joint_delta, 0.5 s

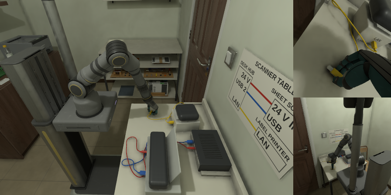R joints 12 45 38 124 87 -34 -53, 399 141 798, -25 21 -95, 86 -39 -32, 15, tips 13 26 104, 20 53 105, 5 53 105. Torso joints 579. Base. Camera 409 -645 1494, -4 81 -59, 100 3 -2

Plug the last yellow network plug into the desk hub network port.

R415504469555301386748501t500500500i500500500m500500500 B500500500
